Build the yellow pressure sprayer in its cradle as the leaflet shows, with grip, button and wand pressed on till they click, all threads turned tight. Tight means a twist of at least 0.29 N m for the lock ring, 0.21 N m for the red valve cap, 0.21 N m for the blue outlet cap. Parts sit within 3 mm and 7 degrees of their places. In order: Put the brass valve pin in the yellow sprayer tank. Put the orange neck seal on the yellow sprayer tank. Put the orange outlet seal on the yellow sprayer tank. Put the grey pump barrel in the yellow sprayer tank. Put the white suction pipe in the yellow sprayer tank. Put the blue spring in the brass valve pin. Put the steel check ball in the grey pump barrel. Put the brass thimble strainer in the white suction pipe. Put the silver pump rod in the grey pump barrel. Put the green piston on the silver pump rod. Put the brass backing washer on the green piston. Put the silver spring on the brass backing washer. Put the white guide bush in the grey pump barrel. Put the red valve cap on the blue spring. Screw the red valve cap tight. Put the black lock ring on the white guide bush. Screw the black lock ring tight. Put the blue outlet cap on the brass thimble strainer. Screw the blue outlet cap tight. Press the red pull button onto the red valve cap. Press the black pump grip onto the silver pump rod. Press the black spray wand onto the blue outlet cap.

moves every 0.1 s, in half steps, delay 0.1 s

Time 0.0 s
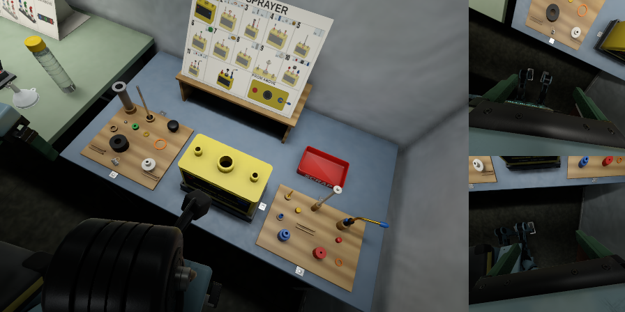C562 R483601257501600500596500473110e472585191 L402610317501600501596499472110e334592318

hold
B501499499
B503495497
B507490494
B511485491
B514480488
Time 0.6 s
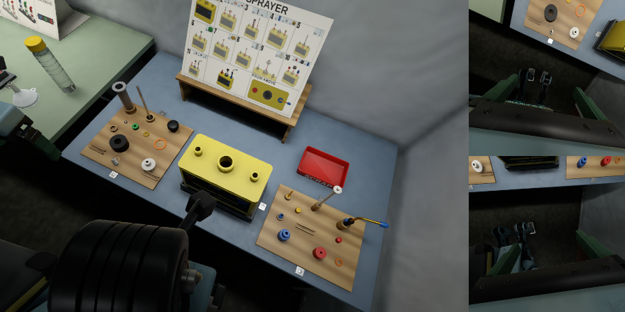C562 R486600256501600500596499472110e474585191 L405610317501600501596499472110e338592319

B517476485
B519472483
B521468481
B523466480
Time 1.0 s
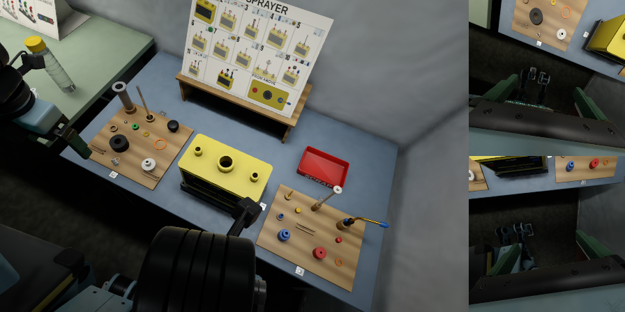C562 R499601255501600500595499468110e485585190 L421610319501600500595499468110e354592324

B524465478
B525463477
B525462477
B525463478
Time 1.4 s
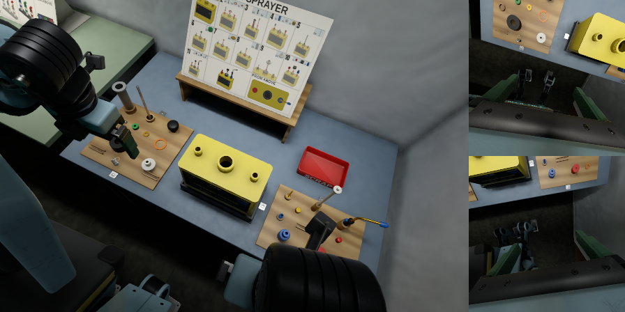C562 R519601251501600500592500462110e500585187 L445610320501600500592499461110e378592329

B524464478
B523465479
B522467480
B521470482
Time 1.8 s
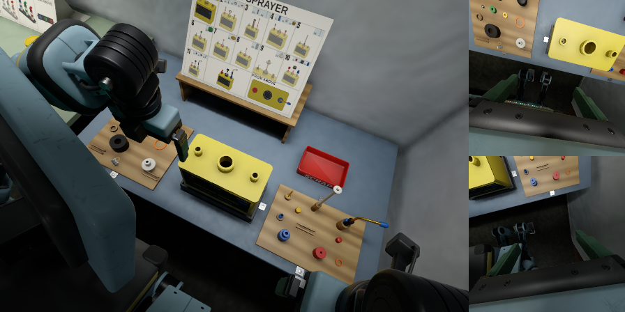C562 R537601247501600500590500457110e516585183 L468610320501600500590499456110e404592334

B518474484
B515478487
B512483489
B509487492
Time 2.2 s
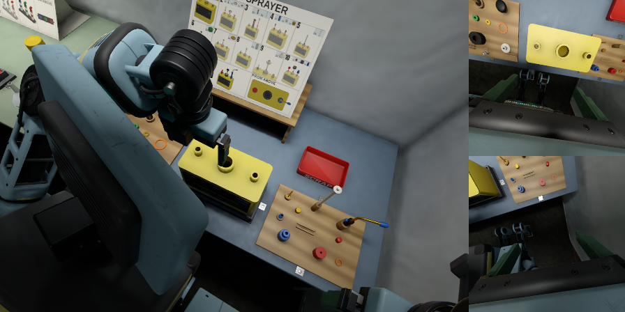C562 R554601242500600500587500451110e528585180 L489610319501600500587500451110e423592336

B506492495
hold
hold
hold
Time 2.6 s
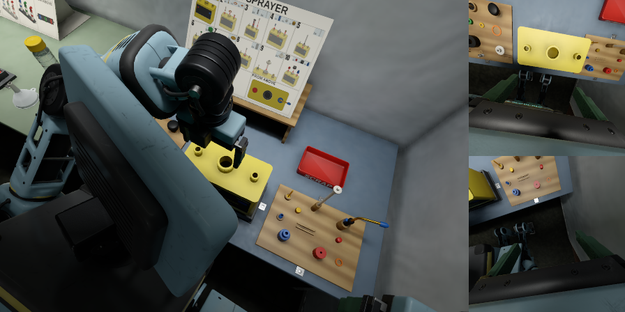C562 R559601240500600500587500450110e532585179 L496610318501600500586500450110e430592336

hold
hold
hold
hold
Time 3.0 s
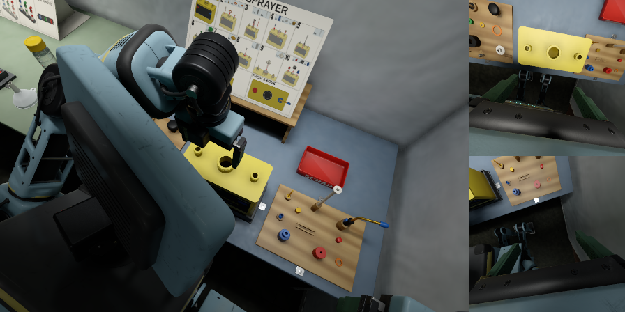C562 R559601240501600500587500450110e532585179 L495610318501600500586499450110e429592336

hold
R500494500 L500494500
R499484499e497484497 L499484499e499484496
R497474497e500472494 L499472496e497472494
R497466497e503464492 L499464496501500499500e496462493
R500460497e506460495 L500458500e496458490
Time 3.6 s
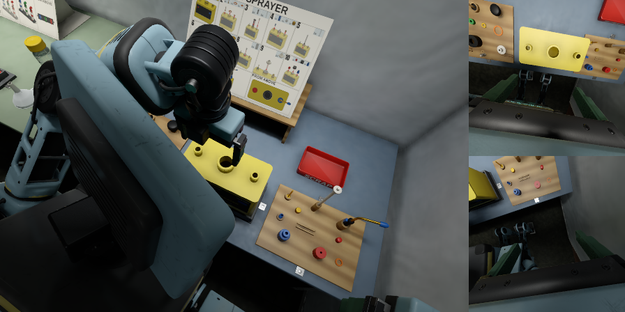C562 R558597240501600500587500450110e532581179 L495606318501600500586499450110e429588335

R501450499501500499500e506456497 L500450500e498454486
R500448500e506456500 L500450500e499454484
R500454500e504458499 L500456500e499458487
R501460501e504460499 L500460500e499460490
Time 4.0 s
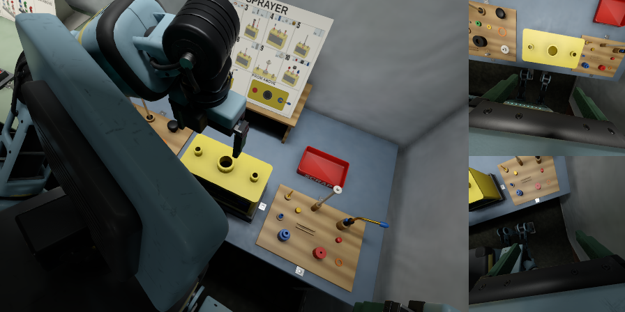C562 R558587239501600501587499450110e533572178 L495596317501600501586499449110e429579332

R501462501e503458500 L500460500e499460490
R500460500e501458499 L501458501e498458489
R500460500e501458499 L501460501e498460491
R500460500e501458499 L500460500e498458491
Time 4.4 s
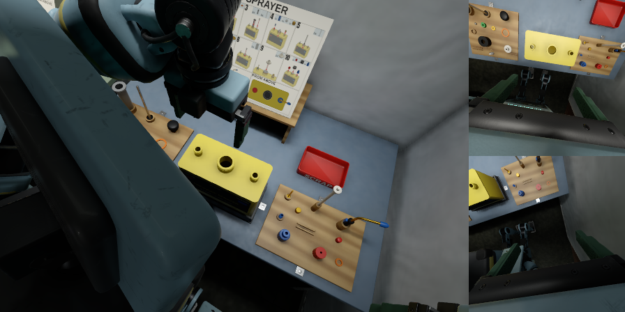C562 R558579239501600501587499450110e533563178 L495588317501600501586499449110e428570330

R500458500e500458500 L500458500e498458489
R500458500e500460500 L500458500e499460490
R500458500e499458501 L500460500e499460490
R500462500e500460500 L501462501e498460491
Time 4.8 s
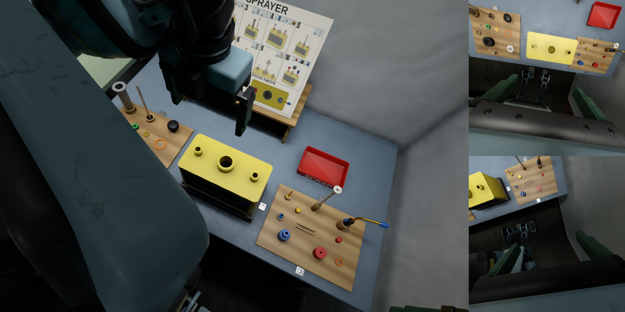C562 R558569239501600501587499450110e533554178 L495578317501600501586499450110e428561328

R499462501e500458500 L500460500e499460490
R500460500e499458501 L500458500e499460490
R500458500e499458501 L500458500e499460490
R500458500e499458501 L500458500e499458490
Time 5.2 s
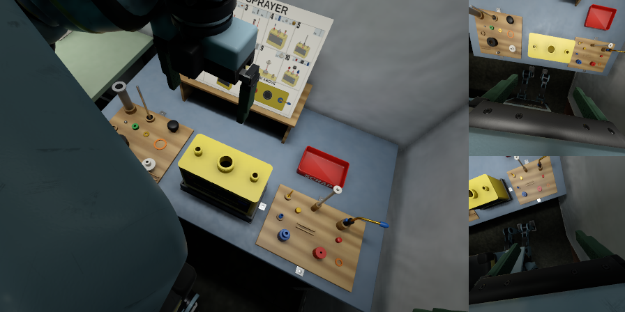C562 R558560239501600501587499450110e533545178 L495569317501600501586499450110e428552326

R501458501e500458500 L500458500e499458490
R501458501e501458501 L500458500e499458490
R500460500e503460500 L501460501e499460493
R500462500e503460497 L501462501e499460493
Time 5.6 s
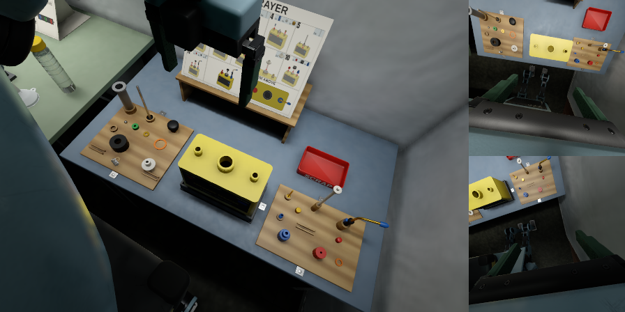C562 R558551240501600501587499450110e533536178 L495560317501600501586499450110e428543323

R501466501e503460497 L501466501e497462497
R501474501e504464496 L501476501e496466501
R500486503499500501500e506478497 L501488501e497480503
R501496501 L500498503499500501500e500494500
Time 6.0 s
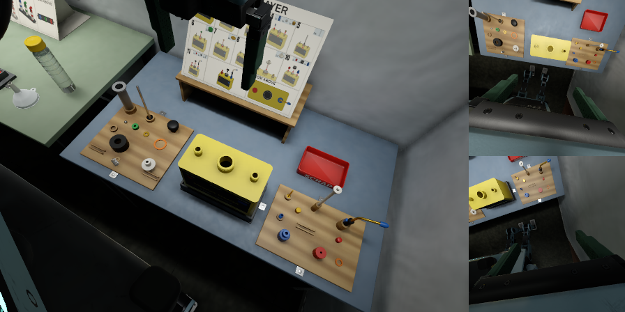C562 R559543240501600501587499450110e533527177 L495552318501600501586499449110e427535322

R501500501
hold
hold
hold
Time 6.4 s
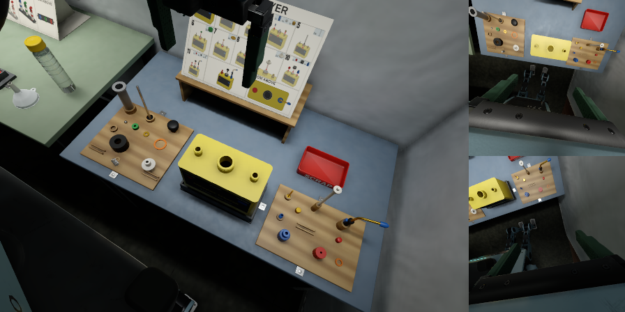C562 R559543240500600500587500450110e534527178 L495553318501600500586500449110e427534323

R500512511
R500528527
R500548544
R499562558
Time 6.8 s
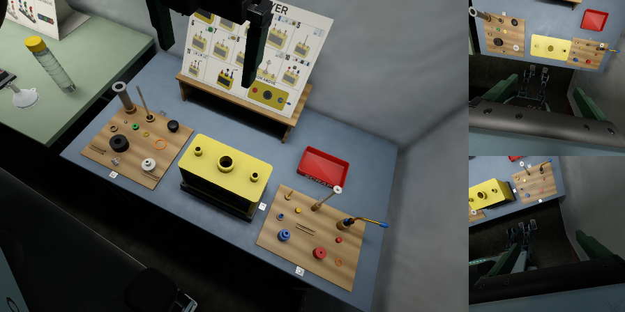C562 R559546243501600500587500450110e535527179 L495552318501600500586500449110e427534323

R499572566
R498576572e531504537
R497578573e539510543
R497580573e536510548
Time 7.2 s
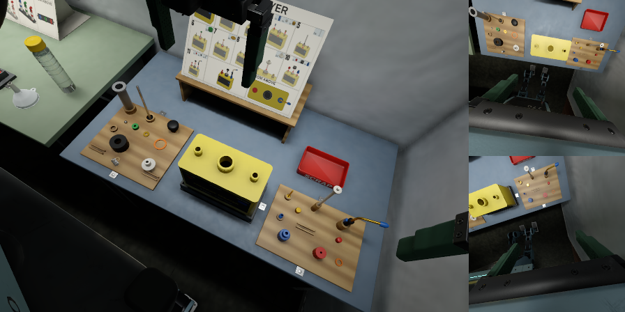C562 R559561257501600500587499450110e540527185 L495552318501600500586500449110e427534323

R500580574e540516553
R500578574e540518558
R498580575e540522564
R497580573e531518566
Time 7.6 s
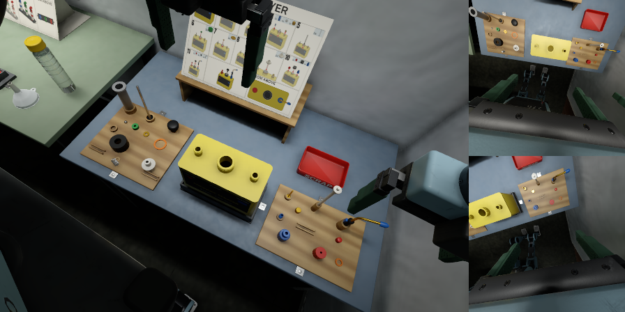C562 R559578273501600500587499450110e549530197 L495552318501600500586500449110e427534323

R498578572e528520569
R500578571e527524570
R500578562e523526563
R499574550e526534552
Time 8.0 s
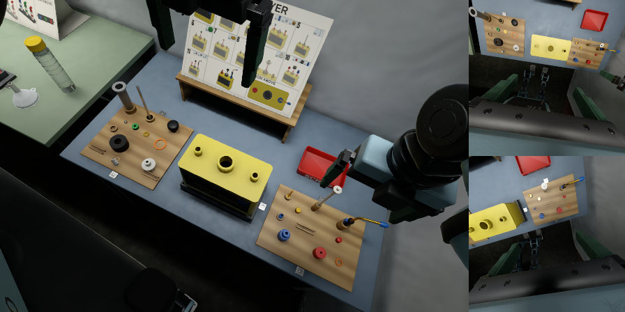C562 R558596289500600500587500450110e555534212 L495552318501600500586500449110e427534323

R500556527e521530529
R501536510e512518513
R500518503
hold
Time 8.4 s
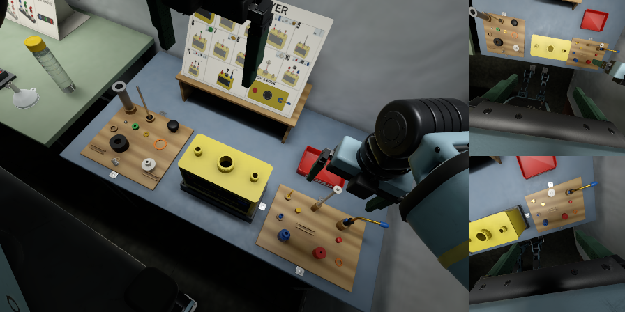C562 R558608295500600500587500450110e559540219 L495552318501600500586500449110e427534323

L500500500
hold
hold
R501498499
R504496496500502500500
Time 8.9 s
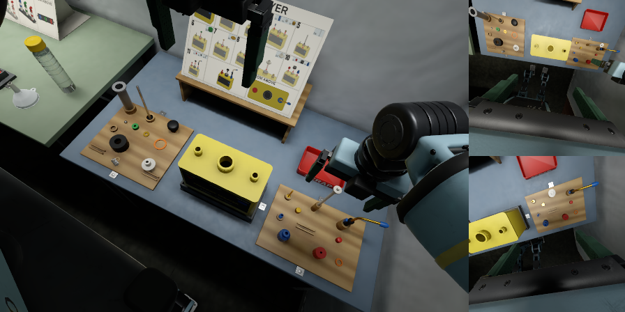C562 R558609296500600500587500450110e559540220 L495552318501600500586500449110e427534323

R507494493501504499500
R513490491501506499500
R518488487501506499500
R522486483503508497500
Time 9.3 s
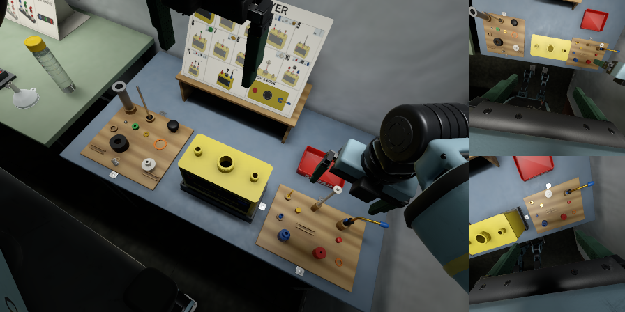C562 R560608294501600501585500448110e560540218 L495552318501600500586500449110e427534323

R525484480503510497500e498496472
R528482477504512499500e496496469
R531480474504514499500e497500462
R534480469504514499500e499502460
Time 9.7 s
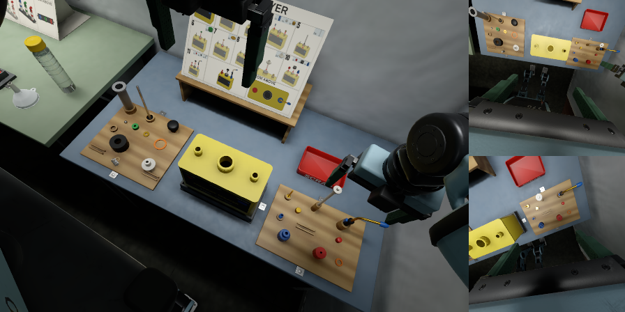C562 R566604289503600504581500441110e559540212 L495552318501600500586500449110e427534323

R534478466507516499500e499504455
R534480463507518499500e499508452
R534482460507518502500e498512450
R534482458507518502500e498514450
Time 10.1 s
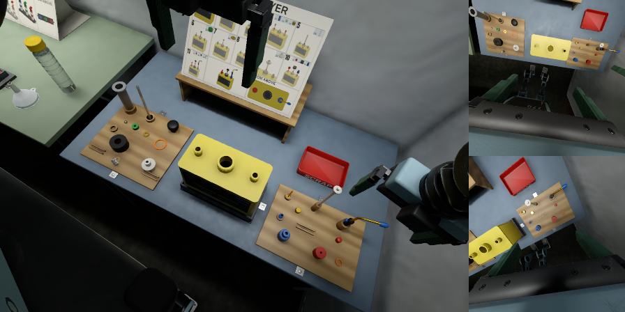C562 R573599282504600509573503431110e559541202 L495552318501600500586500449110e427534323

R533484456508518503500e498518448
R531488457508518503500e499522449
R529492457510518505500e499526449
R526494457510518505500
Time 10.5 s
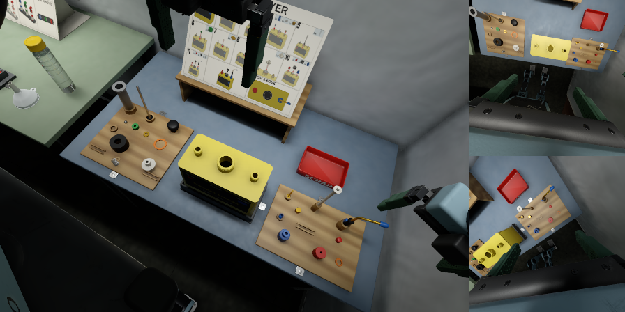C562 R580596272503599515562510422110e559545191 L495552318501600500586500449110e427534322

R522498458510516507500
R518504464511516509500e502540458
R517508468511514509500e503544462
R511510474509512510500
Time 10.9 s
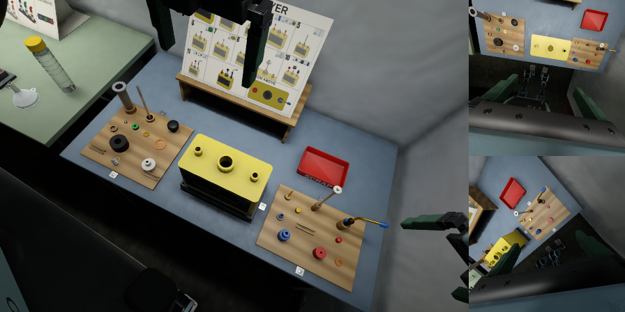C562 R585596263500597523551520417110e559554180 L495552318501600500586500449110e427534323

R506514480509512513500
R503516486509510513500e508554479
R500516494511506512500e511558485
R496516501511504512500e512558492
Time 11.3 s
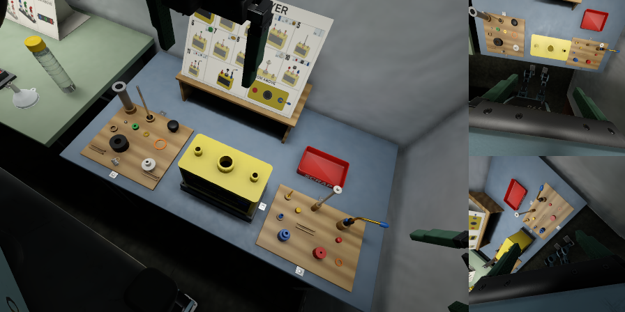C562 R586599259493595531542531415110e560565174 L495552318501600500586500449110e427534323

R490516509508502512500e513556499
R487516518508500512500e516552512
R485514525507498510500e518548519
R482510530507496510500e519546523
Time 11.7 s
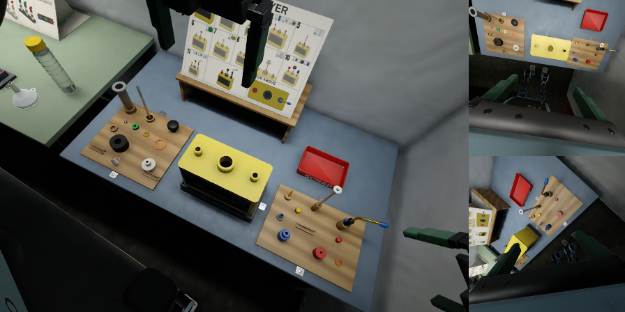C562 R584603262485591538538541417110e563577174 L495552318501600500586500449110e427534323

R476508536505494509500
R474504540505492506500e521542535
R473508544504488504500e521534543
R472516550501484504500e521524549
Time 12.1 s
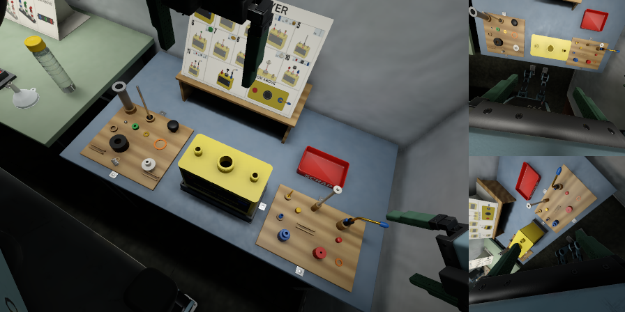C562 R580604269479589541539546420110e567586180 L495552318501600500586500449110e427534322

R471524554497480503500e520520557
R471530554496478498500e518514555
R471532551494478497500e515506554
R471530548493478495500e512502554
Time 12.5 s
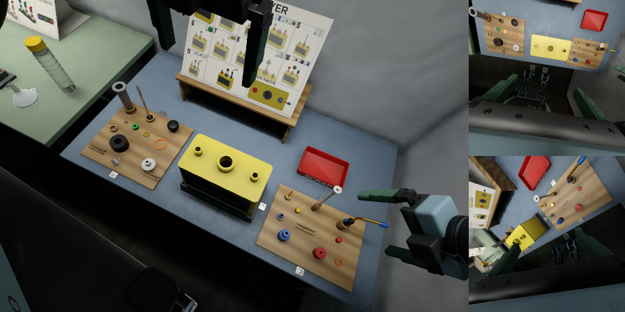C562 R573610281471589535551545427110e571591192 L495552318501600500586500450110e427534323

R471528546493478493500e510496556
R471524543493478490500e508490550
R473522539492478488500e506488551
R476516536492480488500e504482548
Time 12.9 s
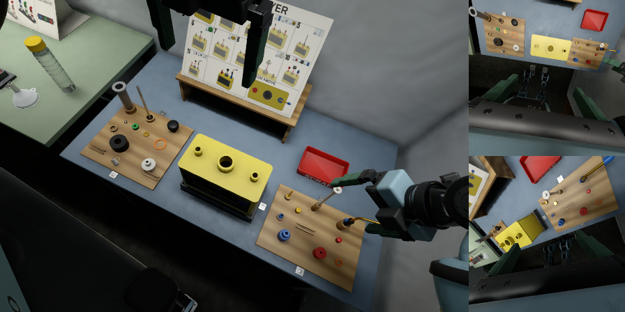C562 R567616291472593525565538434110e574590204 L495552318501600500586500449110e427534323

R480514532492482488500e502480547
R483510529491482487500e501478545
R488512525492482486500e500478541
R491506522492484486500e497472535
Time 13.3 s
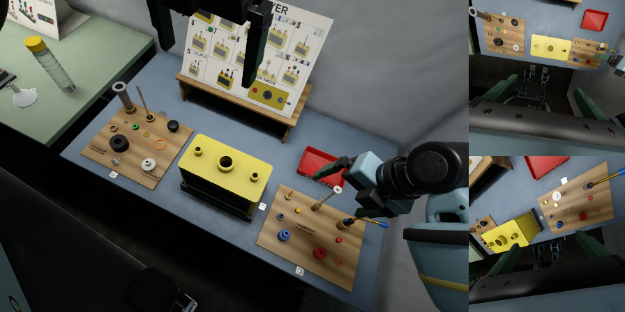C562 R563619298478596515577527442110e575586214 L495552318501600500586500449110e427534323

R492504518492486486500e496470531
R494502517492488486500e496476528
R498504513493490487500e496478525
R501500510493492487500e495476524
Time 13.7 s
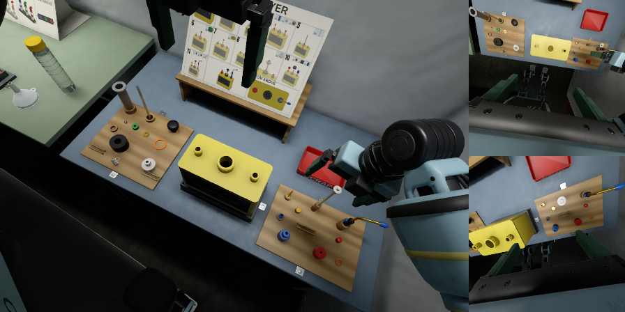C562 R562620302487599507585515449110e574580222 L495552318501600500586500450110e427534323

R500496508495492488500e496474520
R501500507495492488500
R503500506496494490500e494484514
R503498506496496493500
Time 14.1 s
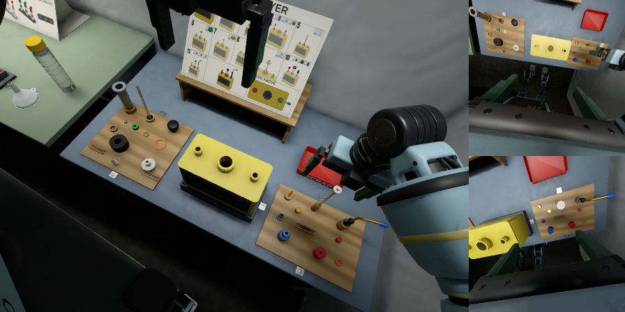C562 R562620304495600502589505454110e573576226 L495552318501600500586500449110e427534323

R503498503497496494500e495484510
R501500501497496494500
hold
R500500500
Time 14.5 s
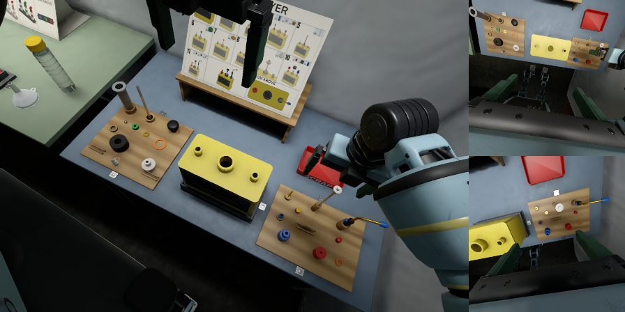C562 R562619305500600500590500456110e572573228 L495552318501600500586500449110e427534323

hold
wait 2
R499484501 L494516505500500500460
R498472504500500500460 L485534514500500500460
R494474517499500499460 L475556526500498500460
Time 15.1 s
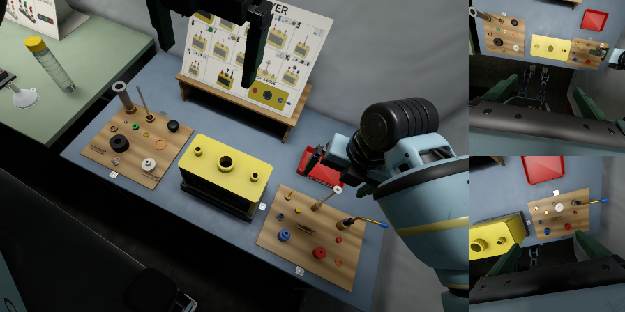C562 R562618305500600500590500456110e572572229 L495553318501600500586500449109e426534324

R489488529499500499460 L468576533500498500464
R484512545500500500460 L464588538
R481536556500500500460e486506553 L463592540499498499500
R482554552500500500460e487510550 L462596538
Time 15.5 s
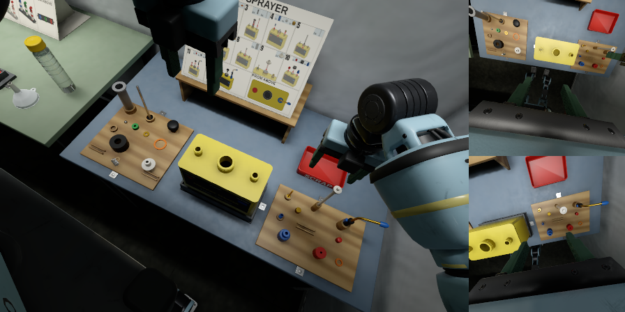C562 R560616310500600500590500457067e570571235 L488569325501600501587500450059e417541337

R486564540500500500464 L460596539499498501500
R491568522 L462594538e453546543
R497570508 L462592538500498500500e450540538
R499570501 L462594538
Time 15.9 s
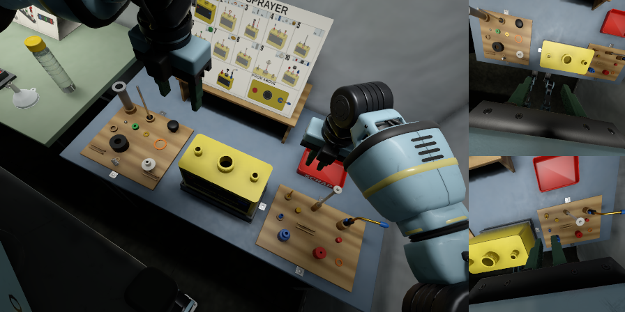C562 R557629319500600499590500457017e568575244 L480590333501600500587499451059e406552349

R500570500 L462594538500498500500
R500570500 L462594538
R501572499 L460594539500498500500
R500570497 L462594538e455548519
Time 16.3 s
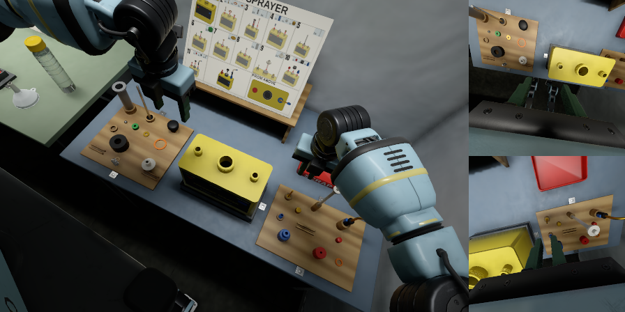C562 R557644320500600499590500457017e569581244 L472610342501600500588499453059e396562356

R500570500e498526507 L462594538500498500500e460544518
R500570500e497524508 L462594538e460546513
R500564500 L462594538500498500500e463546510
R499552499 L462596538
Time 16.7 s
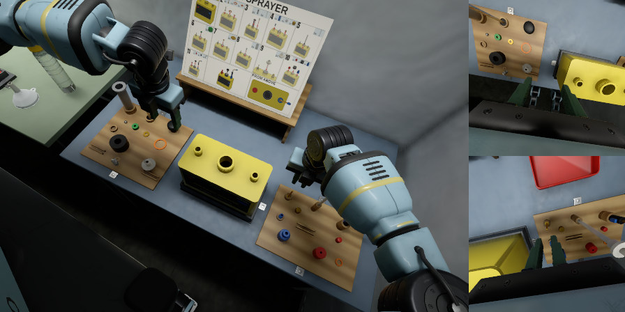C562 R557659320500600500590500456017e569588246 L463631350501600500589499454059e387573359

R500534500 L462594538500498500500
R500516500 L462594541
R500506500 L462594541500498500500
L462594538500498500500
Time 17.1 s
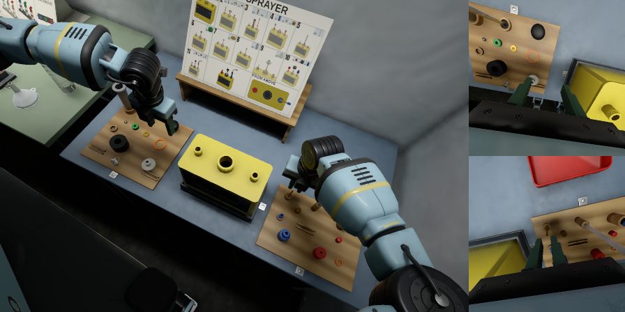C562 R557668319500600499590500456017e568592247 L455652359500600500589500455059e379584361

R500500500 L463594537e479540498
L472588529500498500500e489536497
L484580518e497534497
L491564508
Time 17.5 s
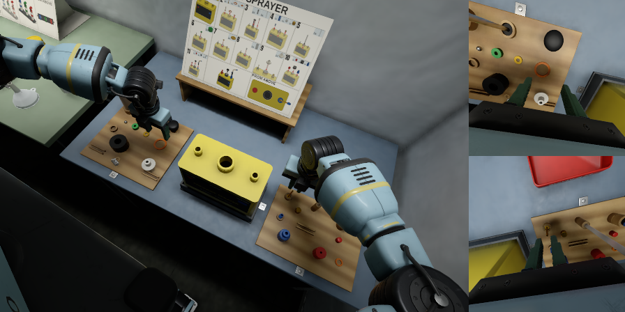C562 R557668320500600500590500456017e568592247 L447672367500600499590500456059e375593360

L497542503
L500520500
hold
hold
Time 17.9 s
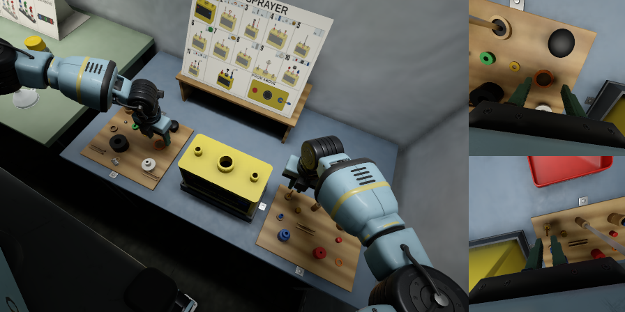C562 R557668320500600500590500456017e568592247 L446682368500600500590500456059e376598360

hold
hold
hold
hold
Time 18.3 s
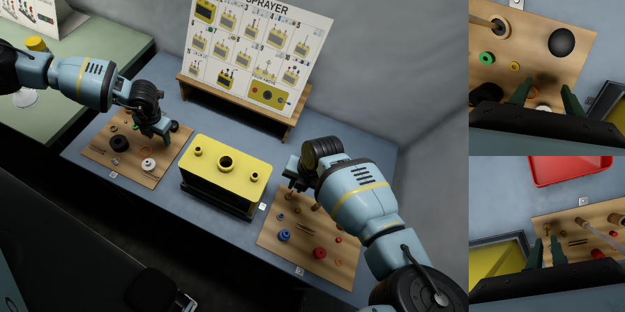C562 R557668320500600500590500456017e568592247 L446682368500600500590500456059e376598360

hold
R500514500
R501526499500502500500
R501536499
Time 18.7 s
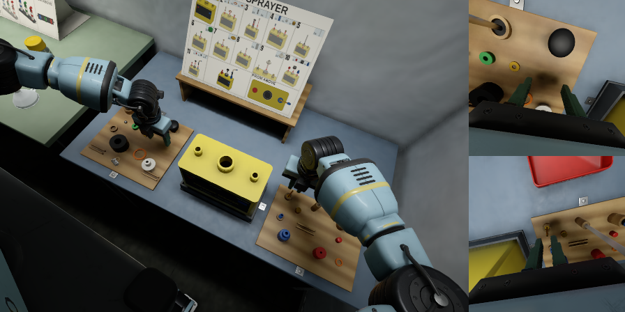C562 R557669320500600500590500456017e568592247 L446682368500600500590500456059e376598360

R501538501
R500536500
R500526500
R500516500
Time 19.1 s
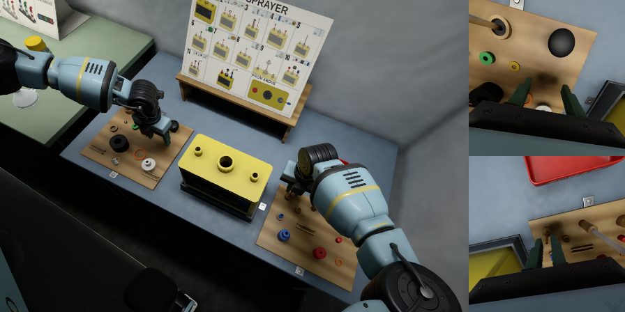C562 R557677320500600499590500456017e567596248 L446682368500600500590500456059e376598360

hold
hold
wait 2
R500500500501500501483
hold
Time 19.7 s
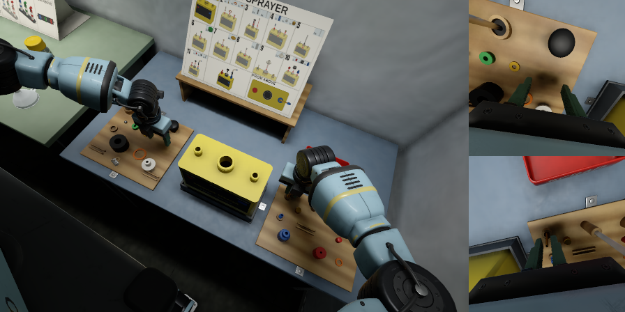C562 R557679320500600500590500456017e567597248 L446682368500600500590500456059e376598360

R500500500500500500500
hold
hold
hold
